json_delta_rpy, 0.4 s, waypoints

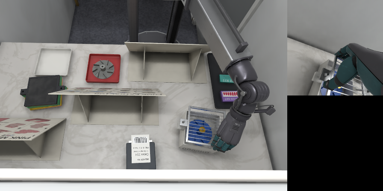R 900 174 163, -6 3 -100, 92 -37 -7, 84, tips 15 -3 123, 21 96 121, 4 98 124, -12 101 119, -28 94 102. Base. Camera 1035 -163 902, -40 4 -92, 4 100 3

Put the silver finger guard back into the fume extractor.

{"arm": {"position": {"x": -0.2, "y": 2.1, "z": -20.5}, "rotation": {"roll": -0.1, "pitch": 0.1, "yaw": -0.2}, "grip": 0.75, "thumb": {"thumb_x": 5.0, "thumb_y": 64.0, "thumb_z": -18.0}, "index": {"index_x": -0.2, "index_y": -35.8, "index_z": -0.1}, "middle": {"middle_x": 0.0, "middle_y": -20.5, "middle_z": -0.6}, "ring": {"ring_x": 0.0, "ring_y": -11.1, "ring_z": 2.0}, "little": {"little_x": 0.1, "little_y": 0.0, "little_z": 0.1}}, "base": {"forward": 0.1, "left": -0.3, "turn_left": 0.0}}
